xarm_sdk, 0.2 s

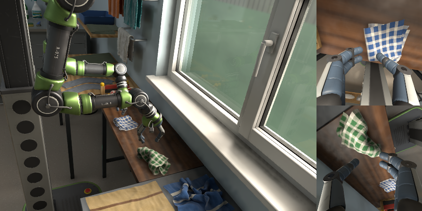R 388 -232 122, 3 8 -100, -94 34 0, 47, tips 0 -33 146, 12 32 147, -12 31 147. L 365 137 71, -3 3 -100, 9 -100 -4, 31, tips 0 25 146, 12 -23 147, -12 -24 147. Base. Camera -38 -1076 822, 41 77 -48, 90 -42 10
right.set_servo_cartesian([387.5, -232.2, 122.0, -179.9, 4.9, -110.1])
right.set_gripper_position(317)
right.move_thumb(0.0, -32.7, 145.6)
right.move_index(11.5, 31.5, 146.5)
right.move_middle(-11.5, 31.4, 146.7)
left.set_servo_cartesian([364.8, 136.7, 70.7, -178.0, 1.5, 5.2])
left.set_gripper_position(210)
left.move_thumb(0.0, 24.9, 145.7)
left.move_index(11.5, -23.3, 146.9)
left.move_middle(-11.5, -23.5, 146.6)
base.move(0.0, 0.0, 0.0)

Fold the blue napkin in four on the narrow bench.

right.set_servo_cartesian([387.8, -232.4, 121.8, -179.9, 4.9, -110.1])
right.set_gripper_position(318)
right.move_thumb(0.0, -32.8, 145.5)
right.move_index(11.5, 31.8, 146.8)
right.move_middle(-11.5, 31.5, 146.6)
left.set_servo_cartesian([365.0, 142.4, 68.9, -179.7, -0.2, 12.7])
left.move_thumb(0.0, 24.9, 145.6)
left.move_index(11.5, -24.0, 146.8)
left.move_middle(-11.5, -23.8, 146.6)
base.move(0.1, -0.1, 0.0)
